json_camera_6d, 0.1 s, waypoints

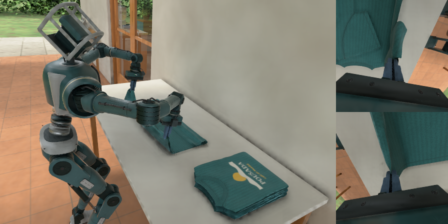R -10 125 1199, -25 91 33, 85 4 53, 3. L -238 -152 1545, -19 91 38, -87 3 -50, 3. Base. Camera 757, 6 -89 -45
{"right": {"position": [-0.010, 0.125, 1.199], "rotation": [-0.465, -0.411, 0.784, 0.849, 0.045, 0.526], "gripper": 0.003}, "left": {"position": [-0.238, -0.152, 1.545], "rotation": [0.462, 0.424, -0.779, -0.866, 0.026, -0.499], "gripper": 0.003}, "base": [0.000, 0.000, 0.000]}

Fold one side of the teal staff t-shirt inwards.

{"right": {"position": [0.004, 0.128, 1.211], "rotation": [-0.465, -0.417, 0.781, 0.833, 0.094, 0.546], "gripper": 0.001}, "left": {"position": [-0.203, -0.147, 1.570], "rotation": [0.459, 0.426, -0.780, -0.869, 0.032, -0.494], "gripper": 0.000}, "base": [0.000, 0.000, 0.000]}
